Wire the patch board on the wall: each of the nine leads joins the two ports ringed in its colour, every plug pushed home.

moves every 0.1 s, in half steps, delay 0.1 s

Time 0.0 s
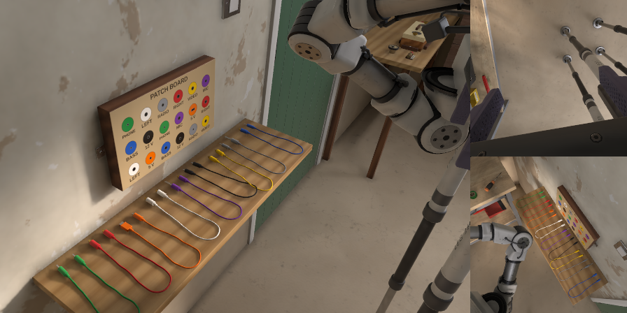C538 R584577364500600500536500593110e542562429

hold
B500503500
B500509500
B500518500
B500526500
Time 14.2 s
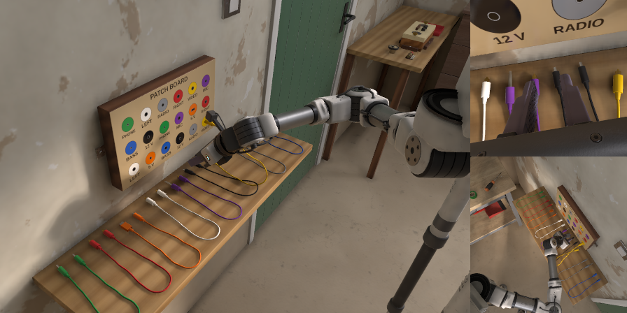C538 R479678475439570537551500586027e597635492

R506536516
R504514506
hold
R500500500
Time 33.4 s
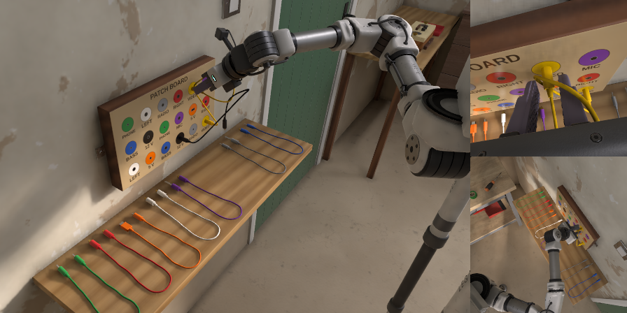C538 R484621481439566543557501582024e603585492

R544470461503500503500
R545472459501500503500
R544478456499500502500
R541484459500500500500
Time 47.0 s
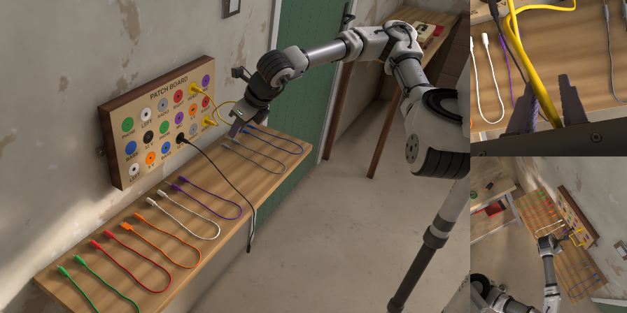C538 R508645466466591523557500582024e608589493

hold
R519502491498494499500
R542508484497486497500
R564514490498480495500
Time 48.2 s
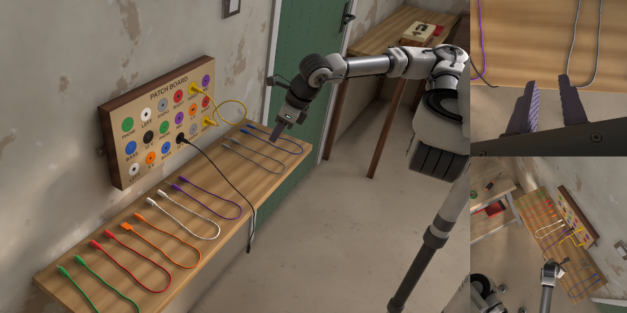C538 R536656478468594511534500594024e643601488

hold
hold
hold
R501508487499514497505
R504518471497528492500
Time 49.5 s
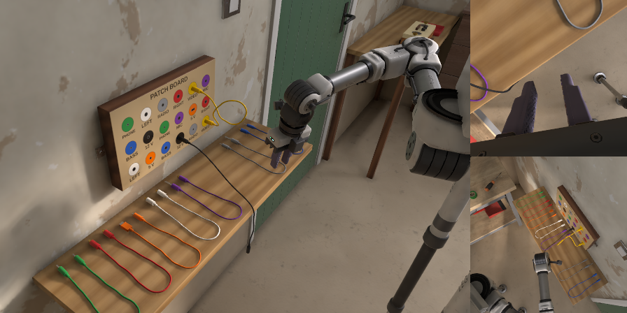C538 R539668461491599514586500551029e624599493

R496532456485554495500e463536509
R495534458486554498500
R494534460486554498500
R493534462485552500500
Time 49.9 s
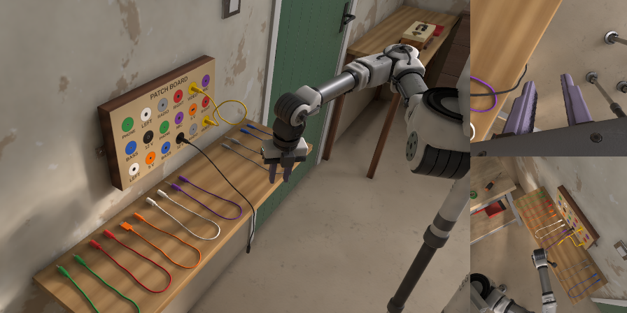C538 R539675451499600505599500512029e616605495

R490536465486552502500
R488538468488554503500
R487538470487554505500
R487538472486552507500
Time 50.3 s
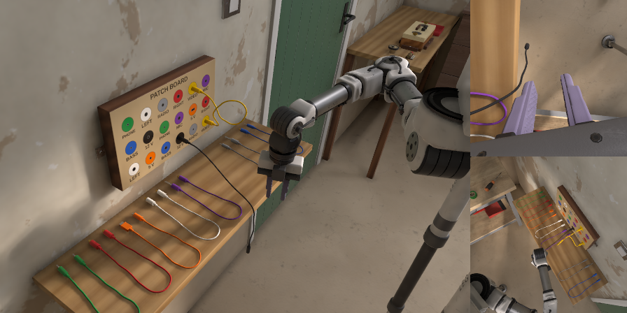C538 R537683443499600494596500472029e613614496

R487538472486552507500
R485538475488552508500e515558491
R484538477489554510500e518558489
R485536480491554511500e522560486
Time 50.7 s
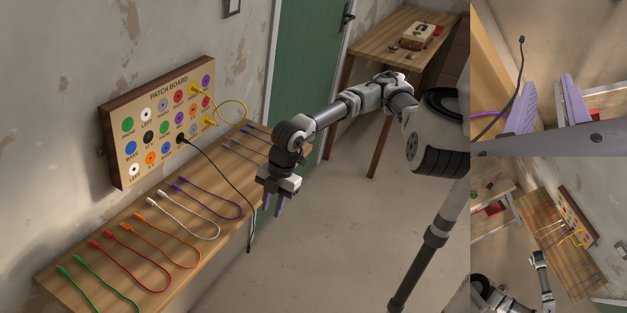C538 R534692438490599487577499437029e615625494

R486536483492552512500e524562482
R485536484492552512500e525564479
R486534487494552513500
R488534488496554514500
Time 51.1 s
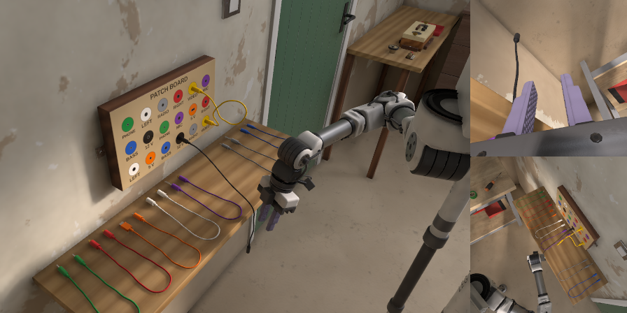C538 R530700434476596487546500411029e620639491

R489532491496554514500
R490530493498552514500
R492528494500552515500
R495526496501552516500
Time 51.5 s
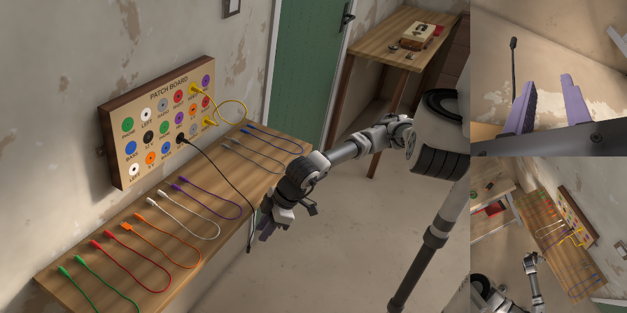C538 R528707432462593497507500400029e625653483

R496522498502554514500
R499520502503552512500e489532480
R505516503505540509500e431440554
R506510505504528506500e371362599
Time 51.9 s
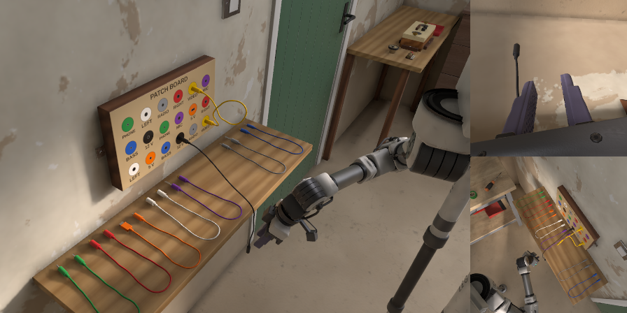C538 R527712431455588515468499405029e627665475

R502506505502524505500e343346584
R502506505502524505500e351374542
R504508506504530506500e367416507
R507512508507542508500e389470487
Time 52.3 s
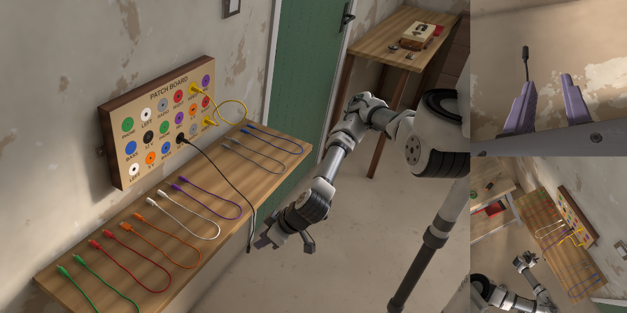C538 R528714432454585526450500413029e597637491

R510516507508550510500e422524473
R515522507508554510500e441548466
R514530508509546509500e443538467
R511542505507530503500e453528472
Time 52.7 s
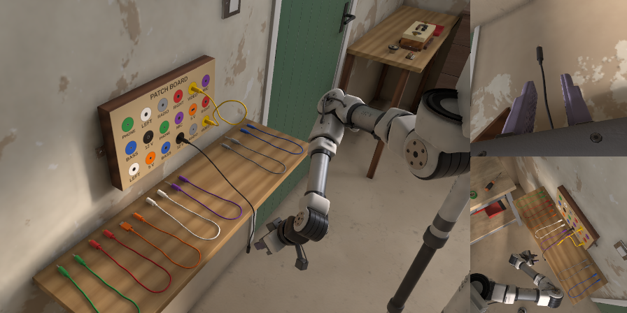C538 R530718433461580546423499436029e578637487

R507540503504514502500e478524481
R504520502
R502504501500502500500
hold
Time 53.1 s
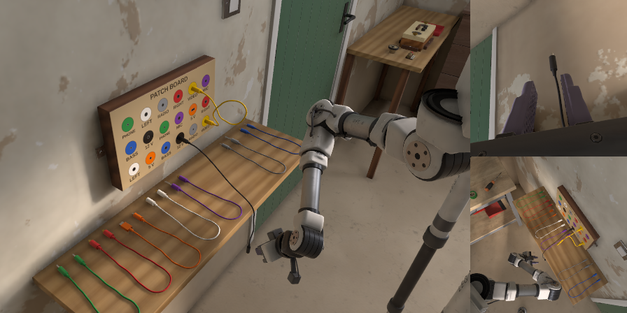C538 R531725434466577554415499448029e572642483

hold
R487508500502506501496
R475516502505516503500e469518477
R472524507509524504500e455518468
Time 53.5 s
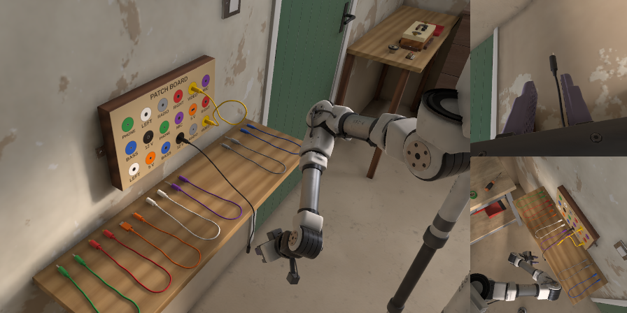C538 R531725434468577555414500450029e572644482

R478530514511526505500e468526470
R485534524507518503500
R488534530504508502500
R493520521
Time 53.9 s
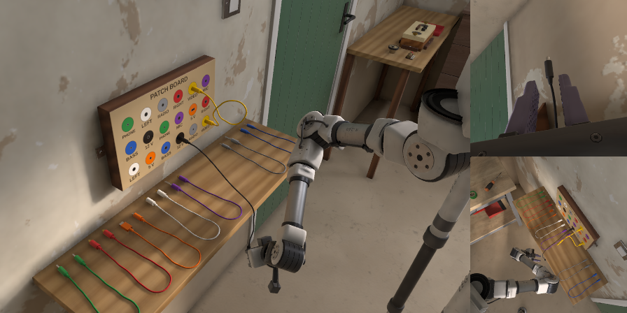C538 R526732437476572565406500465025e566648476

R497506505
R500500500
hold
R499502502
R493518515496496498500
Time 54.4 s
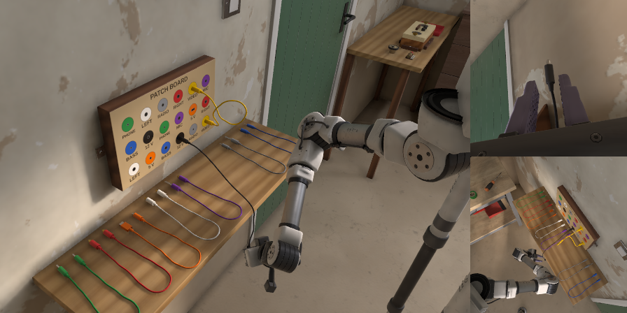C538 R525734440476572565406500466025e566649476

R490532526495494497500
R488530530495494497500
R489518524
R493508515498498499500
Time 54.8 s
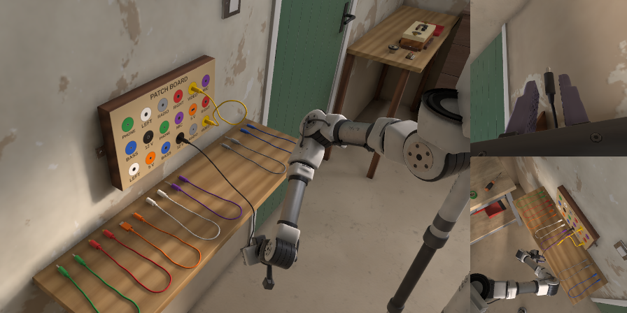C538 R523740444475574562407500462025e568647478

hold
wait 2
R501500498500500500475
hold
R500500500
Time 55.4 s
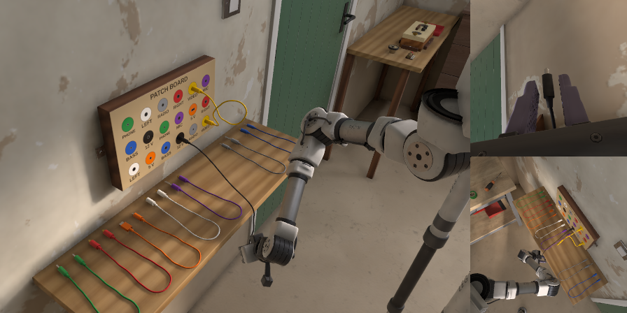C538 R522741446475575561408500462025e568646479

hold
hold
hold
R503494499
R506486496
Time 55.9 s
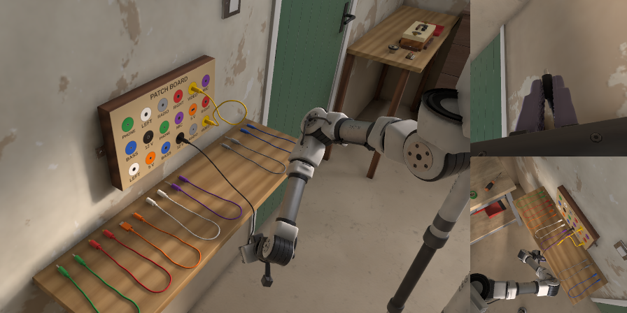C538 R522741446475575561408500462011e568646479

R510476492
R517472488
R520474485
R518480489
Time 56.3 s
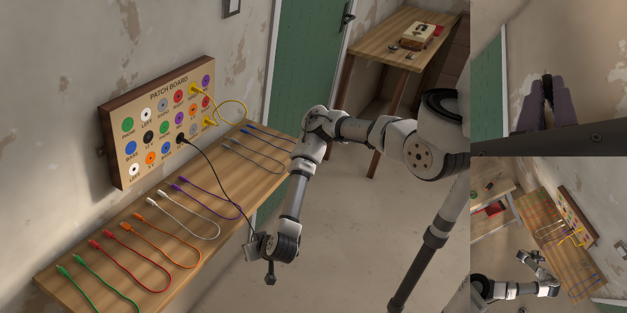C538 R524736445475575561408500461011e569645480

R512488492
hold
R501500498
hold
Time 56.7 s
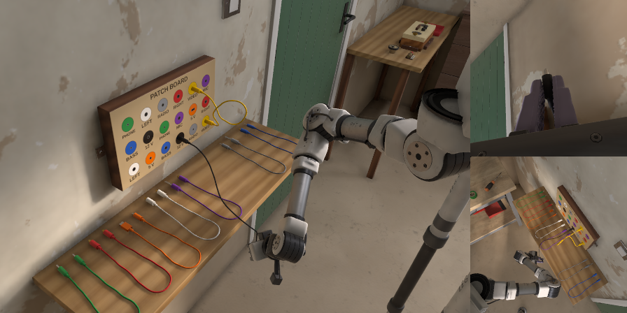C538 R527733443475575562408500462011e570644480

hold
R502480490493496497500
R505460480485490493500
R506442472478484490500
R504434467475482487500
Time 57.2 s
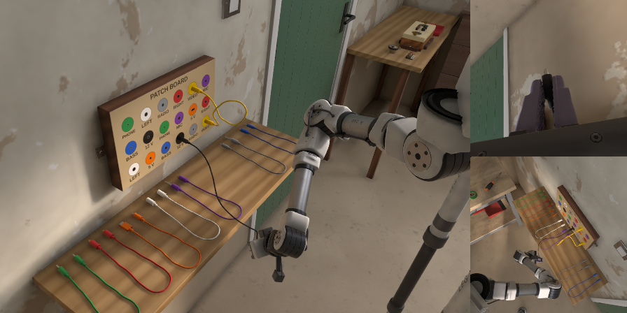C538 R528729440474578556409500458011e571641482

R501430465474482486500
R498430466473480483500
R494430469473480483500e522434519
R494432471475480482500e517438515
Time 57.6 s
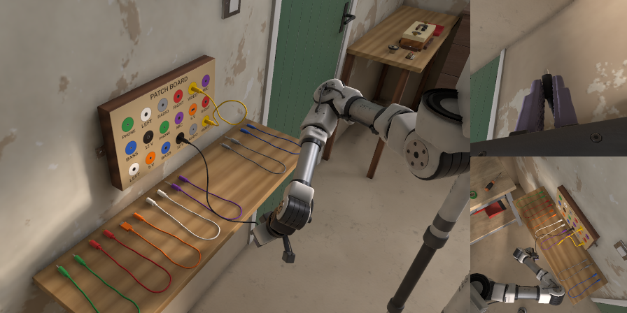C538 R528714433477590536416500445011e576627489

R491434472476480480500e515444511
R488434473476482480500
R487436476476482480500
R487438481477480478500
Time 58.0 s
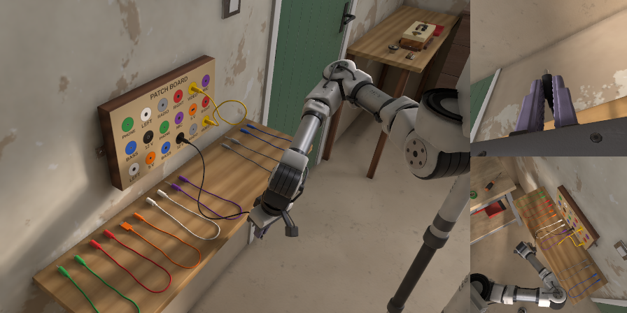C538 R526699427486598516426501433011e580615491

R484438486480480477500
R482438487480482477500
R478436490481482478500
R471432496485484480500
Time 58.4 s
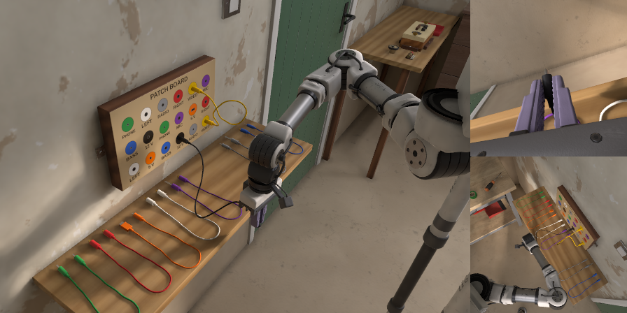C538 R523685423502600499437500423011e580608491

R463426505492492488500
R456424510497498497500
R460434515
R469452514
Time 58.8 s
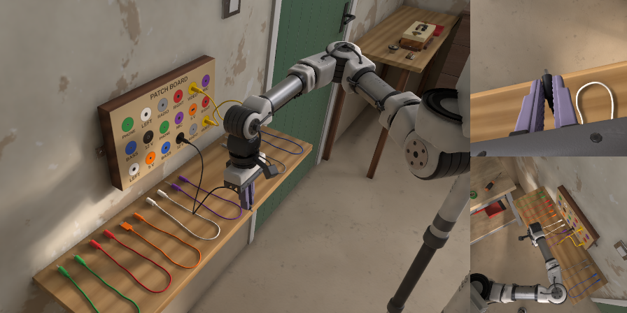C538 R515669424511599492443500418011e575601489

R482476510
hold
hold
hold
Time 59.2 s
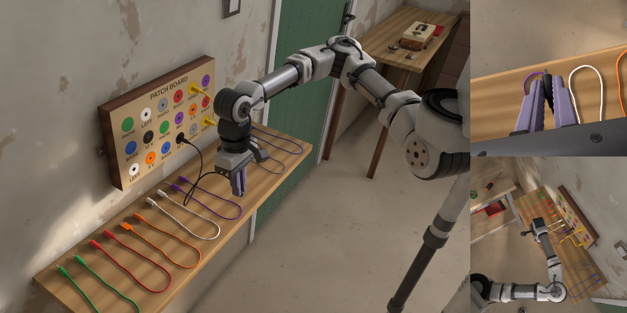C538 R511662426511599492443500418011e574598488

hold
hold
hold
hold
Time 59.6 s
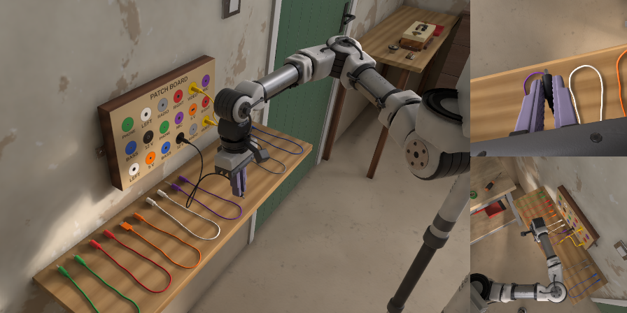C538 R511662426511599492443500418011e574598488

hold
R491494500499486497500
R483486503496470494500
R475482506495458491500e466510487
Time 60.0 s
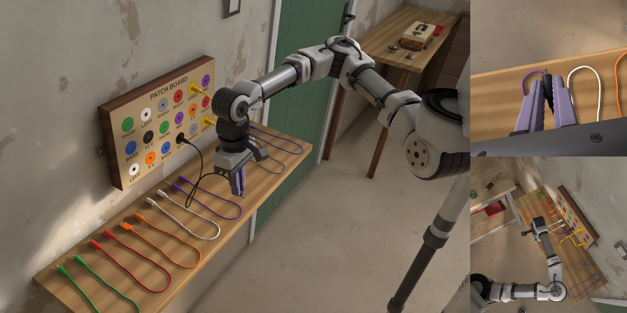C538 R510661426513599492449500414011e573598488

R472480507496450489500
R474478508497446488500
R475478511500444487500
R475480511500444487500e456466467
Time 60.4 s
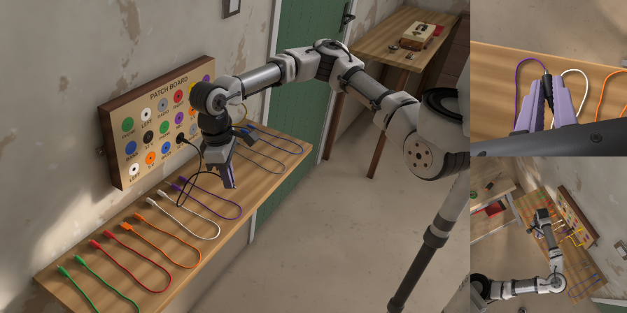C538 R504656428524597496485500401011e564599484

R474480512500446487500e460444462
R472480513501446487500e463448461
R472480513503444488500e462468463
R471482515505444489500e465470462
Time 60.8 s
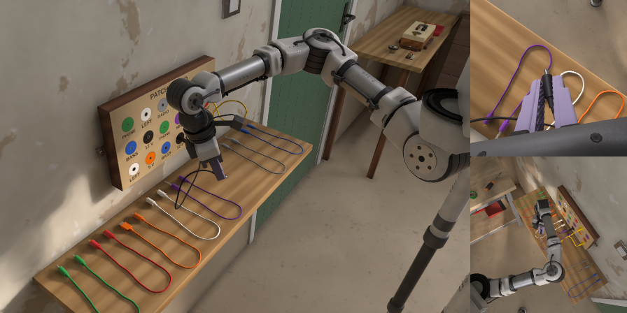C538 R499652430533594509526500404011e555590476

R470484517508446488500e468464459
R470484517509446489500e471472462
R468484516509444491500
R467486518509444491500
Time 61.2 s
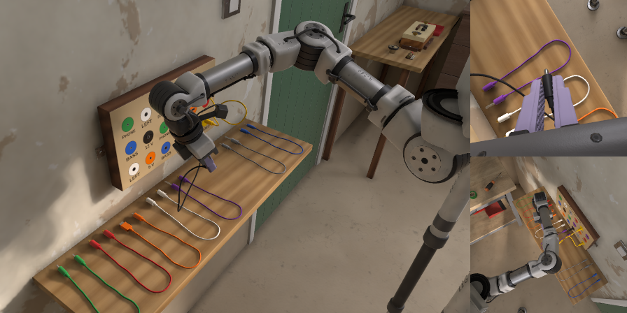C538 R492649433533590528563501423011e548584467

R467486520510444492500
R466486517510444492500
R467486515512444492500
R466486517513446495500
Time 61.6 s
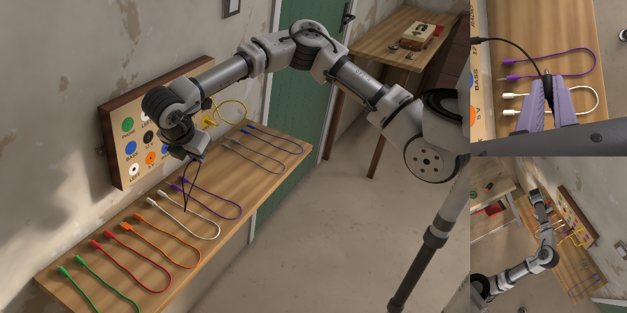C538 R485646437523585547590500456011e544582462

R465488515512446497500
R466490513512444497500
R468490512513444500500e511494509
R469490510513446501500e516494514
